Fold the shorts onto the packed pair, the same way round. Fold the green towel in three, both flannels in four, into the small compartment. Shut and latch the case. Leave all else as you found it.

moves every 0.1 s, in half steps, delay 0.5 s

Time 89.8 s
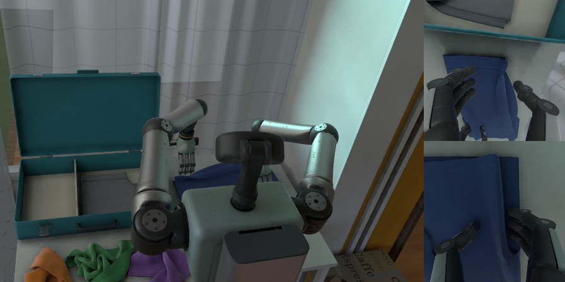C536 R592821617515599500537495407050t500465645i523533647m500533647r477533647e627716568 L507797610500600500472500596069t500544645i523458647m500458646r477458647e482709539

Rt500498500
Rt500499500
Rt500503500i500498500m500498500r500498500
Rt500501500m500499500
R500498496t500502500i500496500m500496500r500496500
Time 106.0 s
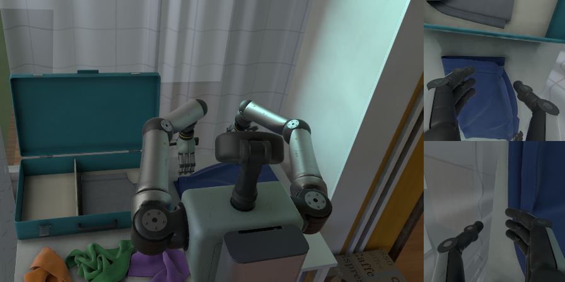C536 R560803665490591539540540418040t500470645i523528647m500528646r477528647e604718572 L507797610500600500472500596069t500544645i523458647m500458646r477458647e482709539

R491496469495472493500t500487500i500512500m500512500r500512500 L535502471498470500500
R487496469495472493500t500487500i500512500m500512500r500512500 L535502471498468500500e510500501
R487496469495474491500t500487500i500512500m500512500r500512500 L535502471500468500500e506494499
R487496469495474491500t500487500i500512500m500512500r500512500e490504501 L533500471500470500500e506494499
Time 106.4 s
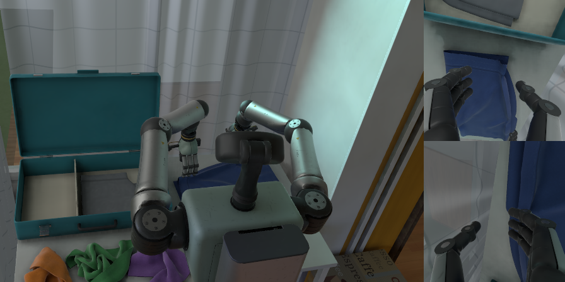C536 R560803663488592537548538421053t500464645i523535647m500535646r477535647e604717572 L510798608500600500463500593083t500551645i523450647m500450647r477450647e481708539

R487494469495472491500t500489500i500509500m500509500r500509500e492506501 L535500469500470498500e510496501
R489498469495472491500m500506500 L535500471500468498500e508498501
R489496471495474493500 L533502471498468500500
R487496469495474493500 L533500471498470500500
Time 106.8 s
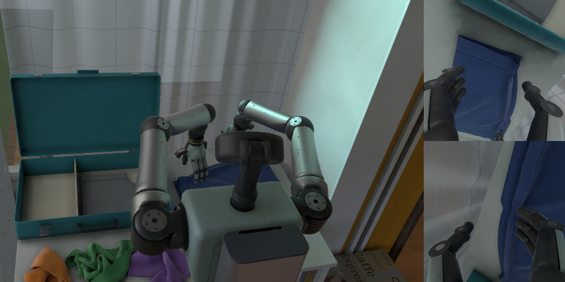C536 R557803657487594531566532431081t500450645i523549647m500549647r477549647e605714572 L517798602500600500442500582106t500562645i523439647m500439647r477439647e481707539

R487496469495472491500 L533500471500470500500e514500501
R489496469495472491500e482504500 L533500471500470500500e514498501
R489494471495474491500e484504500 L533502471500470500500e514502501
R489496471495474491500 L535502471500470498500e516500502
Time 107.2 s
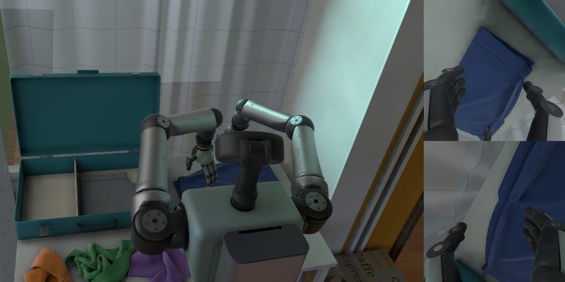C536 R555802650487596525580525445105t500438646i523561647m500561647r477561647e605712571 L525799596500600501425500566107t500563645i523438647m500438647r477438647e481705538

R487496469495474491500 L535500471498470498500e518496500
R485496468495472493500 L533500469498468500500
R487496469495472493500 L533500471500468500500
R489496469495474491500 L535502471500470500500
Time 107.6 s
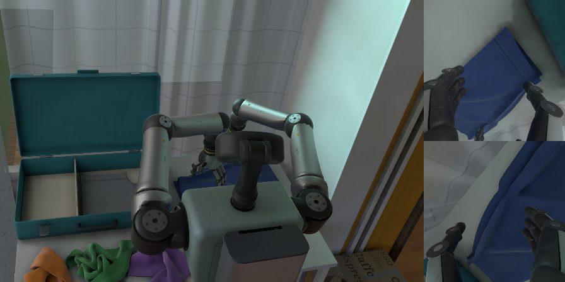C536 R552802645488597519590519460108t500436645i523561647m500562647r477561647e603710571 L532799591500600500413499550107t500563645i523438647m500438647r477438647e483705539

R487496469495474491500t500501500e476506500 L535502471500470500500e520502502
R487496471495474491500e476508502 L533502471500470500500e522494498
R489496469495472491500 L533500473500470500500e520502500
R489496471495474491500 L531500473500472500500e518510502
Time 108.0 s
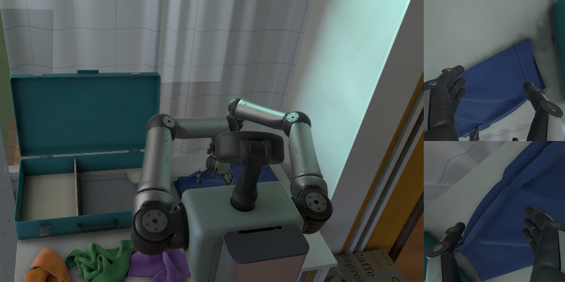C536 R549802638491599513597512481108t500436645i523561647m500562647r477561647e601709571 L540800585500600500403500525107t500563645i523438647m500438647r477438647e486705538

R488496475495478493500 L526500477500474500500e516510502
R490496479496484496500 L522500480498480498500e514500499
R494496483498488496500 L516500485498486498500e512498499
L507498493500492500500
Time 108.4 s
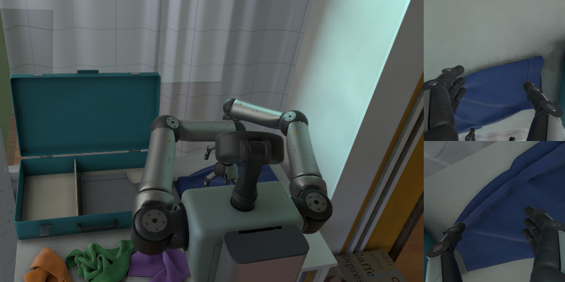C536 R547801632495600508600505500108t500436645i523561647m500562647r477561647e598708570 L548801579500600500400500502107t500563645i523438647m500438647r477438647e490705539

hold
R500500498500500500500 L498498498
hold
R498498496
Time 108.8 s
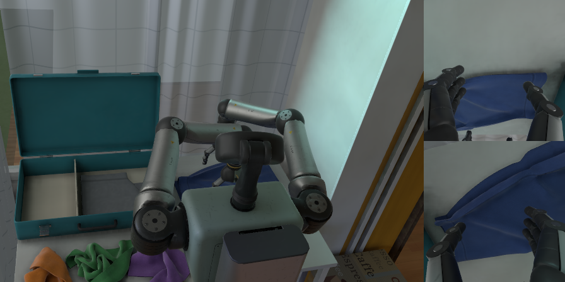C536 R545801627499600504599501517108t500437645i523561647m500562647r477561647e594706570 L554801575500600500401500483107t500563645i523438647m500438647r477438647e493706539

hold
hold
hold
L498500500
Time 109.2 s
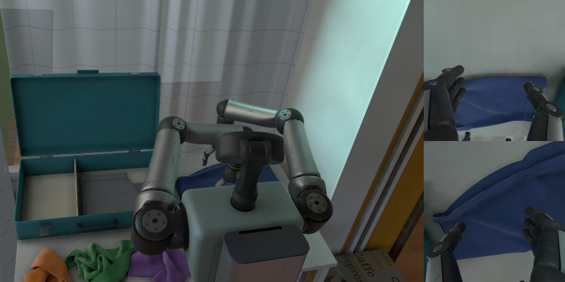C536 R545801626500600504598500520108t500437645i523561647m500562647r477561647e593705570 L555801574500600500402500480107t500563645i523438647m500438647r477438647e494706539

hold
L498498498
hold
B502496501
B506485506
B512471511
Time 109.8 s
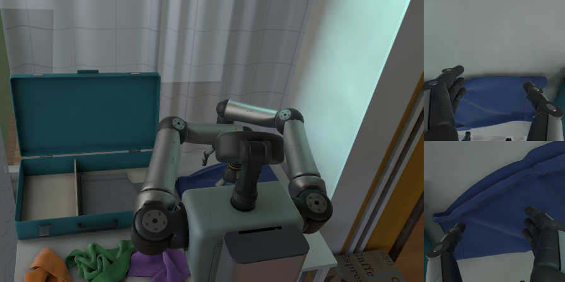C536 R545801626500600504598500520108t500437645i523561647m500562647r477561647e593705570 L555801574500600500402500480107t500563645i523438647m500438647r477438647e494706539

B518459516
B521451518
B521450519
B518457516
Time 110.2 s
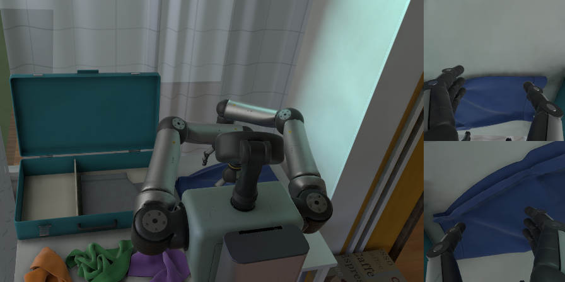C536 R545801626500600504598499520108t500437645i523561647m500562647r477561647e594705570 L555801575500600500402500480107t500563645i523438647m500438647r477438647e494706539

B514469512
B507483507
hold
hold
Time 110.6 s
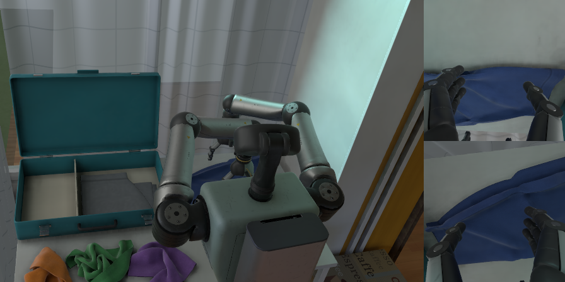C536 R552801639499600504597500525108t500437645i523561647m500562647r477561647e602706583 L565801588500600500403500475107t500563645i523438647m500438647r477438647e504706547

hold
hold
hold
hold
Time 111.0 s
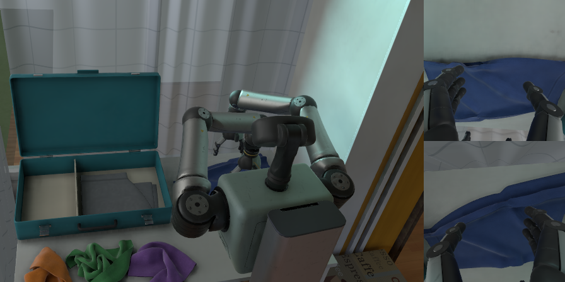C536 R557801647499600503596500528108t500437645i523561647m500562647r477561647e609705594 L571801596500600500404500472107t500563645i523438647m500438647r477438647e512705555

hold
hold
hold
L498500498
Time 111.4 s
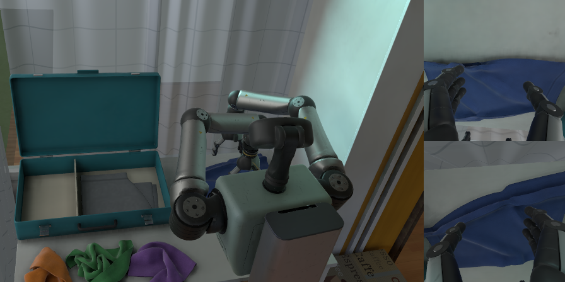C536 R556801646499600504596500528108t500437645i523561647m500562647r477561647e609705594 L570801595500600500404500472107t500563645i523438647m500438647r477438647e512706555

R501506492500498500500 L498506502
R503514484 L497512504
R504522476498496500500 L497522506
R505530472498494500500 L497530508500498500500
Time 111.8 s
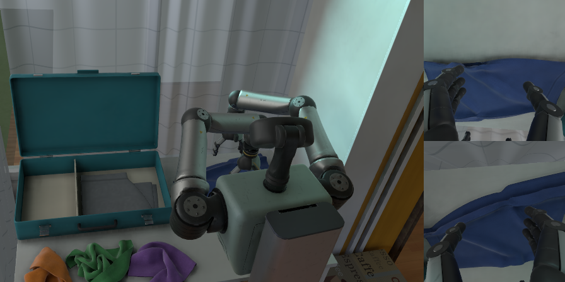C536 R556801646499600504596500528108t500437645i523561647m500562647r477561647e609705594 L571801595500600500404500472107t500563645i523438647m500438647r477438647e513706555

R506534477498492500500 L497536508
R506536479498494500500 L497536506
R504538480498494500500 L497538504
R501538484 L495536503502498500500
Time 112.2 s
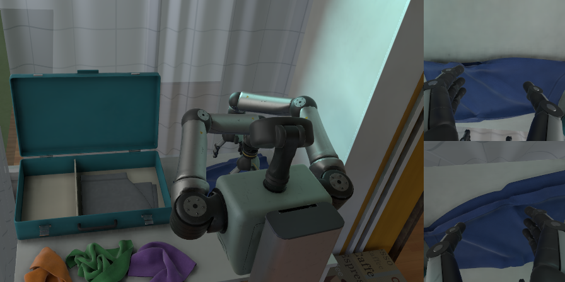C536 R557803644499600503596500529108t500437645i523561647m500562647r477561647e610706594 L570803596500600500404500472107t500563645i523438647m500438647r477438647e513707555

R502534488498496500500e495530505 L498536502
R501530492e499536506 L498534500
R501524494e493534505 L498526498
R501518494500500498500 L498518498
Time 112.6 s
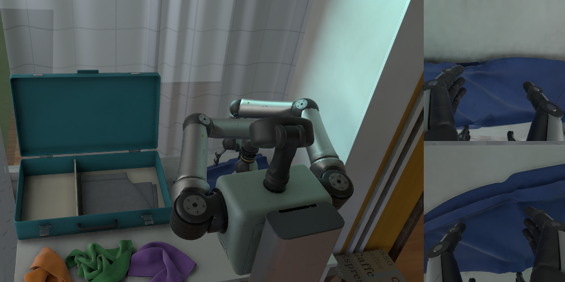C536 R558811640499600502594500533108t500437645i523561647m500562647r477561647e613709595 L570811598500600500404500471107t500563645i523438647m500438647r477438647e514712556

R499506496
L499502496
R500498498
hold
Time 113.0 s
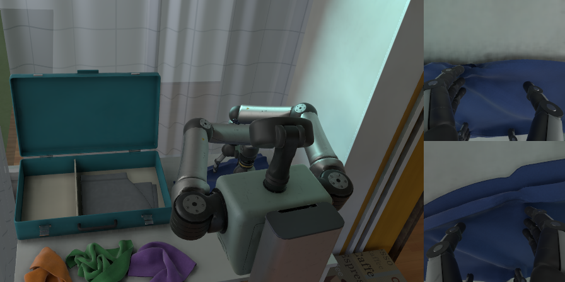C536 R558819638500600500593500536108t500437645i523561647m500562647r477561647e613714597 L570819599500600500404500470107t500563645i523438647m500438647r477438647e515717557

hold
hold
hold
R499500496
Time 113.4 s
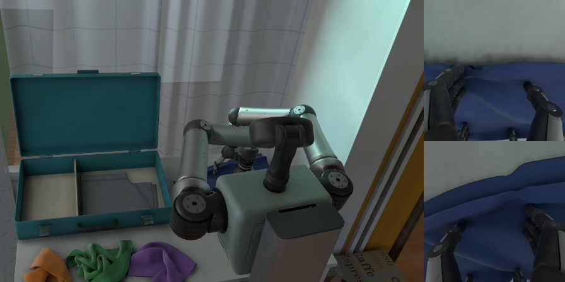C536 R558821638500600500593500536108t500437645i523561647m500562647r477561647e613717597 L570821599500600500404500470107t500563645i523438647m500438647r477438647e516719557

hold
hold
R500496498
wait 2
L500502498
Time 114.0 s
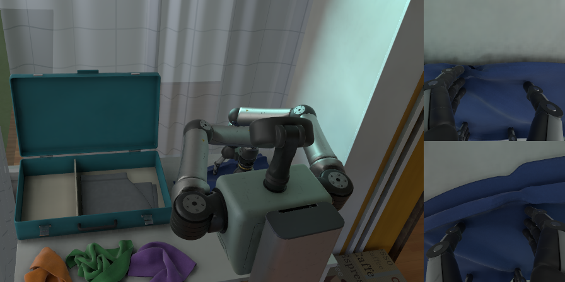C536 R558821638500600500593500536108t500437645i523561647m500562647r477561647e613717597 L570821599500600500404500470107t500563645i523438647m500438647r477438647e515719557

L500504498
L498504498
L498504498
L498504498
L498504498
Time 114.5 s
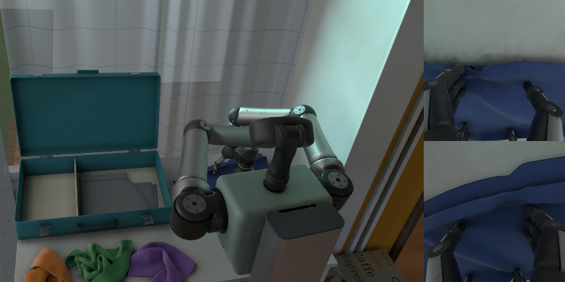C536 R559821638500600500593500536108t500437645i523561647m500562647r477561647e613717597 L570821599500600500404500470107t500563645i523438647m500438647r477438647e515719557

L498502498
L498504498
L499504496
L499504496
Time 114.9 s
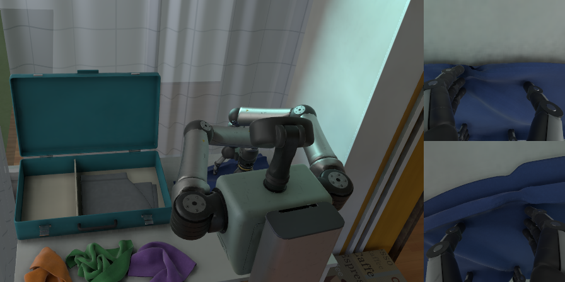C536 R559821638500600500593500536108t500437645i523561647m500562647r477561647e613717597 L570822599500600500404500470108t500563645i523438647m500438647r477438647e516719558

hold
hold
Lr500500499
Li500500499
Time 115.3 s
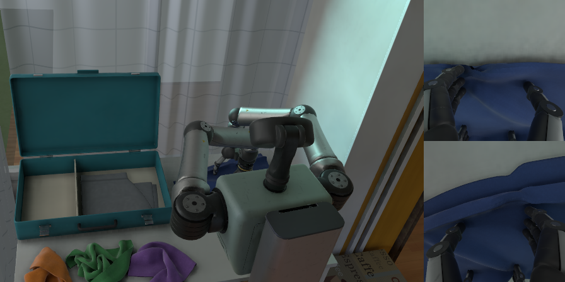C536 R559821638500600500593500536108t500437645i523561647m500562647r477561647e613717597 L570823599500600500404500470108t500563645i523438647m500438647r477438647e516720558

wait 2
R498500500
R498504502
R497506508 Li500500501r500500501
R496504513 Lt500501500
R493500515500500500500
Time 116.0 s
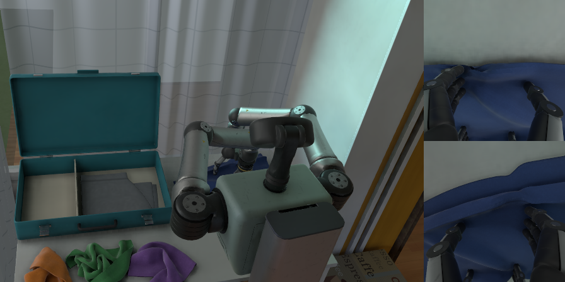C536 R559821638500600500593500536108t500437645i523561647m500562647r477561647e613717597 L570824599500600500404500470108t500564645i523438646m500438647r477438646e516720558

R495500517
R495500517t500500499
R493500517i500501499r500501499
R493500517
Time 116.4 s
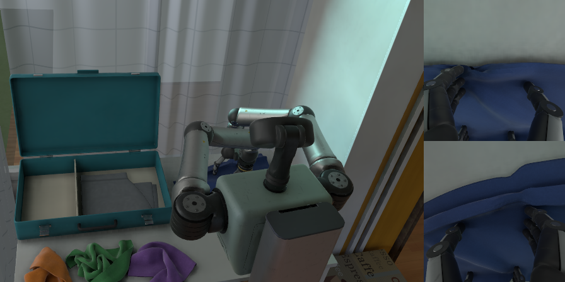C536 R558822639500600500593500536108t500436645i523562647m500562647r477561647e612718597 L570824599500600500404500470108t500564645i523438646m500438647r477438646e516720558

R492500519
R493500517
R493500517
R494500513
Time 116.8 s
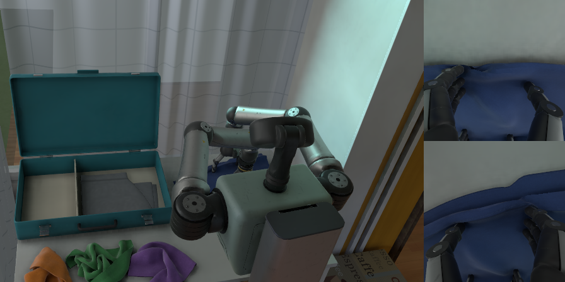C536 R557822643500600500593500536108t500436645i523562647m500562647r477562647e608719596 L570824599500600500404500470109t500564645i523438647m500438647r477438647e516720558

R494500509t500500501i500500501r500500501 Lt500500499i500500499
R495500503i500499501 Lr500501500
R498498502
Ri500499500m500499499r500499500 Lm500501500
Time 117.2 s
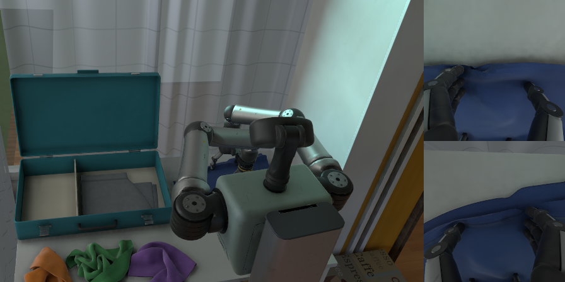C536 R555822647500600500593500536108t500436644i523563646m500562647r477562646e603721596 L570824599500600500404500470109t500564645i523438647m500438647r477438647e516720558

Lt500499501i500500501
Rt500501500r500499500
R501496496r500499500
R501488492
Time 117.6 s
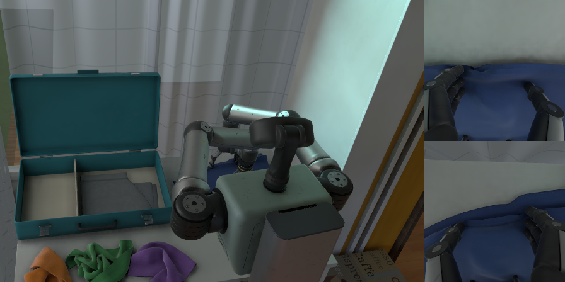C536 R554822650500600500593500536109t500436645i523563647m500562647r477563647e600722595 L570824599500600500404500470109t500564644i523438646m500438647r477438647e516720558

R502486488m500500501 Lm500500501
R505490485500502500500
R505496483
R505496483500502500500 Lm500501500
R505500485
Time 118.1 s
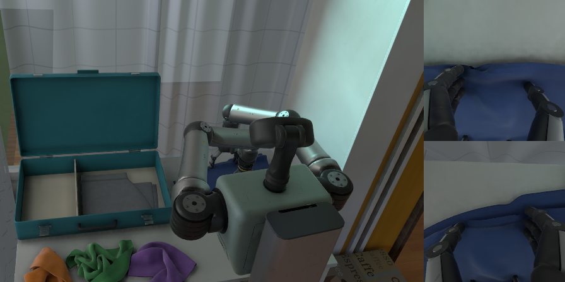C536 R554821650500600500593500536108t500436645i523562647m500562646r477562647e600722595 L570824599500600500404500470108t500564645i523438647m500438646r477438647e516720558

R504504491
R501508494
R501510496 Li500501499
R499506496
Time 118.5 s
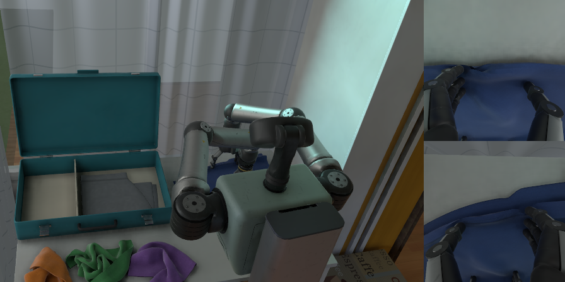C536 R555820647500600500594500535108t500437645i523562647m500562647r477562647e604720595 L570824599500600500404500470108t500564645i523438647m500438647r477438647e516720558

R499502496
hold
Rt500499500
Li500500501
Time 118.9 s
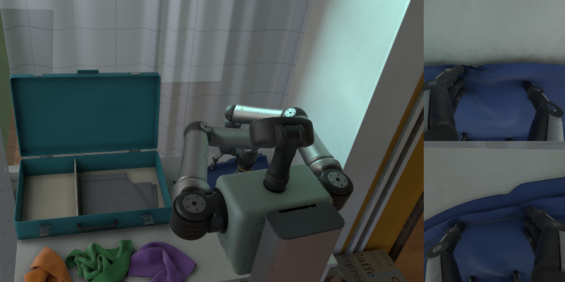C536 R556821646500600500594500535107t500437645i523562647m500562647r477562647e606720596 L570824599500600500404500470108t500564645i523438647m500438647r477438647e516720558

R501502496 L498502498
R501504496 L498504498
Lr500501499
R499504496 L498504498
R499506496 L498506498t500499501
hold
R501506496i500499501 Lr500501501
Rr500501500
Lm500500499
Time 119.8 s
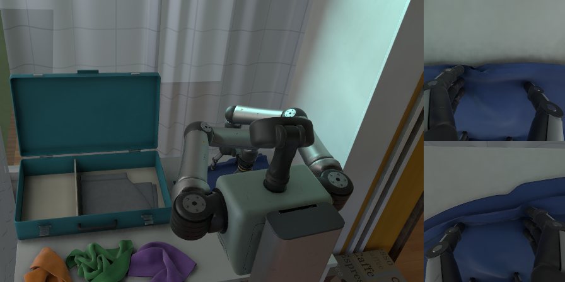C536 R556822646500600500594500535108t500436645i523562646m500562647r477562647e605720596 L570824599500600500404500470108t500564645i523438647m500438647r477438646e516721558

Li500499500
Rm500501500 Lt500499500
Lr500501501
Ri500498500r500500501 Lm500500501
hold
Rr500499500 Li500500499
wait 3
R499508496t500501500i500499500 Lt500497500i500503501m500503500r500503500
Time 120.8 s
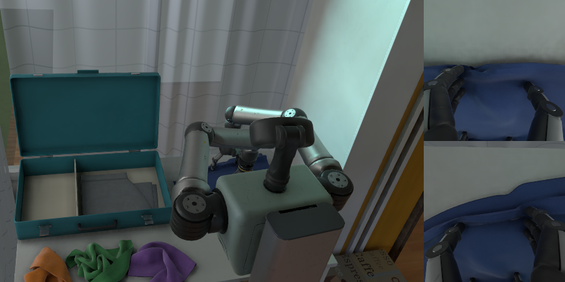C536 R556822646500600501594500535108t500436645i523562647m500562647r477563647e605721596 L570824599499600500404499470108t500564645i523438647m500438646r477438647e517721558

Rt500508502i500495501m500496501r500496501 Lt500493501i500506501m500504500
R501506496t500517502i500491501m500491501r500491501 Lt500485502i500510502m500508501r500507501
R501506496t500523502i500488502m500488502r500488502 L498506498t500479502i500512502m500510502r500510502
Rt500530500i500484502m500485502r500484502 Lt500472501i500514501m500514502r500514502
Rt500526499i500486501m500486501r500486501 Lt500477500m500512501r500512501
Rt500523497i500487500m500488500r500488500 Lt500477498i500511500m500513500r500513500
R501508496t500514497i500490499m500490499r500491499 L500508498t500485497i500508499m500510499r500511499
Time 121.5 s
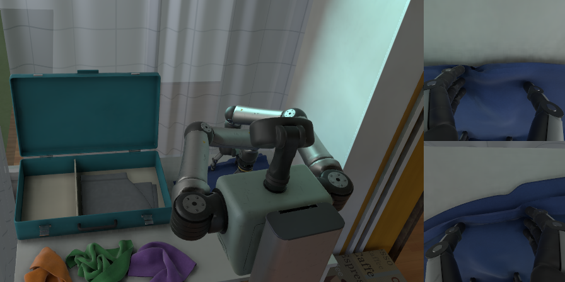C536 R556822646500600500594500535107t500437645i523562646m500562647r477562647e605721596 L570824599500600501404500470105t500562645i523441647m500439646r477439647e516721558

Ri500492499m500492499r500492499 Lt500491498i500507499m500509499
Rt500509497i500484498m500485498r500484498 L499506496t500498499r500506499
Rt500505498i500488498m500488498r500488498 Lt500502500i500502500m500504500r500504500
Rt500493501i500499500m500499500r500499500 L497504495t500509500i500496500m500498500r500499500
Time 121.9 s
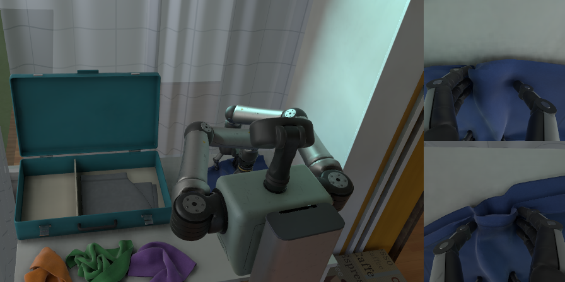C536 R556821646500600501594500535069t500461646i523548648m500548648r477548648e605720596 L570823599499600501404500470074t500542646i523454648m500450648r477449648e516721558

Rt500479502i500513501m500513501r500513501 Lt500516500i500491500m500493500r500493500
Rt500475502i500517501m500517501r500517501 Lt500518500i500489500m500492500r500492500
R500504498t500476500i500517500m500516499r500516499 Lt500517500i500491500m500492500r500492500
Rt500481499i500513499m500512499r500513499 Lt500514500m500494500r500494500
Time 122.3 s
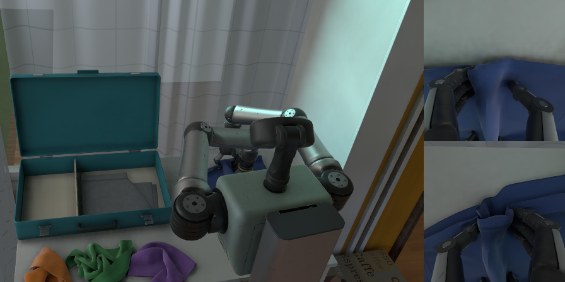C536 R556822646500600501594499535048t500472643i523537646m500537647r477537647e605720596 L570824599500600501404500471058t500533645i523461647m500458647r477457647e516721558

Rt500486498i500509499m500508499r500509499 Lt500511500m500495500r500495500
Rt500490499m500505500
R501504496t500503500i500500501m500500501r500501500 L499506496t500498500m500499500r500499500
R501506496t500514501i500494501m500495501r500495501 Lt500489500i500502500m500504500r500504500
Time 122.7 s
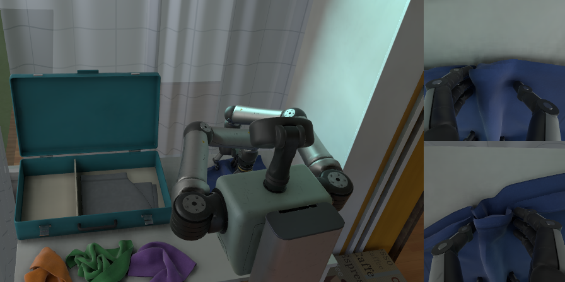C536 R556822646500600501594500535072t500456645i523545647m500546647r477545647e605720596 L570824599500600501404500470076t500546645i523452647m500452647r477452647e516721558

Rt500524500i500489501m500489501r500490501 Lt500481500i500506500m500508501r500508501
Rt500532497i500483500m500484500r500484500 Lt500473498i500511500m500513500r500513500
R501508496t500532496i500482500m500483500r500483500 L498506498t500473497i500513500m500514500r500515500
Rt500523496i500487500r500488500 Lt500482498i500509500m500510500r500511500
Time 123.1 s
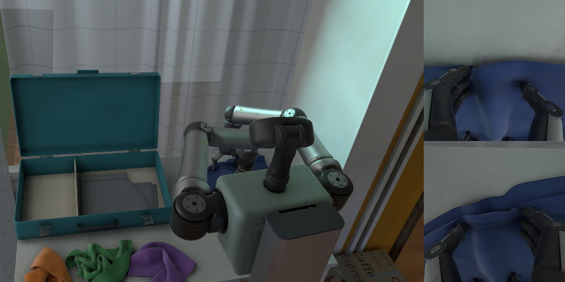C536 R556822646500600500594500535095t500442644i523555646m500555646r477554646e605720596 L570824599500600501404500470090t500556645i523449647m500448647r477447647e516721558

Rt500520495i500482498m500483498r500483498 Lt500484497i500513499m500514499r500514499
Rt500511497m500485498 Lt500491498m500512499r500513499
R497506495t500505500i500490499m500490499r500490499 Lt500496499i500507499m500509499r500509499
Rt500489504i500503501m500502501r500503501 Lt500508502i500498500m500499501r500499501
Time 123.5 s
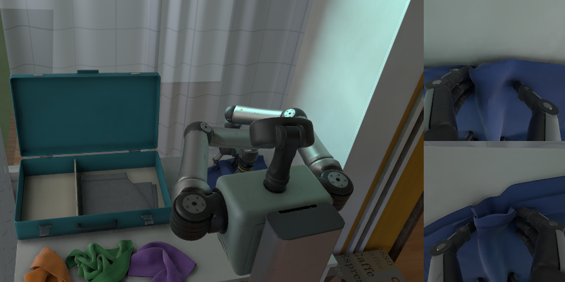C536 R556822646500600501594500535064t500464644i523545647m500545647r477545647e605720596 L570824599500600501404500471067t500539645i523456647m500454647r477454647e516721558

Rt500475505i500513502m500513502r500513502 Lt500519503i500490501m500491501r500491501
Rt500472503i500516501m500515501r500516501 Lt500522503i500487501m500488501r500488501
Rt500474502i500515501m500515501r500515501 Lt500521501i500489500m500488500r500488500
Rt500479500i500512500m500512500r500512500 Lt500518500i500494500m500490501r500490501
